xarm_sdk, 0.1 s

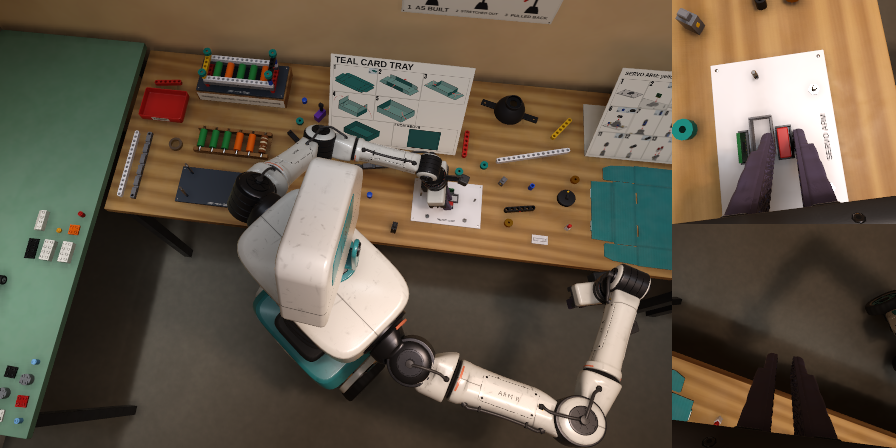R 470 -440 239, 0 -1 -100, -79 62 0, 16. L 521 -9 34, 21 -27 -94, -78 -62 0, 22. Base. Camera -59 -203 1524, 18 25 -95, 72 -69 -4
right.set_servo_cartesian([469.8, -440.2, 238.7, -179.8, -0.2, -128.3])
right.set_gripper_position(104)
left.set_servo_cartesian([521.4, -8.7, 34.5, 180.0, -20.2, -51.5])
left.set_gripper_position(144)
base.move(0.0, 0.0, 0.0)

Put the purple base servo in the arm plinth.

left.set_servo_cartesian([521.4, -8.7, 41.5, 180.0, -20.2, -51.5])
base.move(0.1, 0.1, 0.0)
